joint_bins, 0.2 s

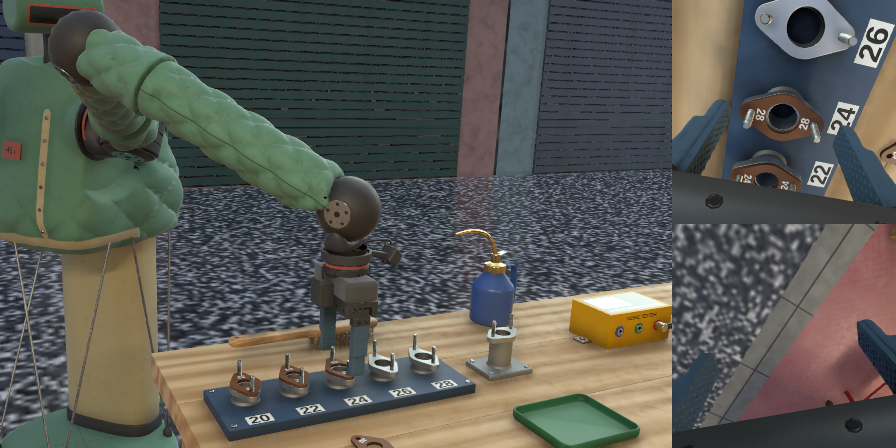R joints 94 19 -64 117 106 -112 102, 538 75 332, 0 0 -100, 0 100 0, 110. L joints 114 23 115 77 -122 -65 -132, 588 943 60, 0 -1 -100, 71 71 0, 83. Torso joints 565. Camera 1470 1233 454, -92 -32 -22, -34 94 4

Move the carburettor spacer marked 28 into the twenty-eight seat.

128 128 128 128 128 128 128 255 126 128 129 128 129 129 127 192 128
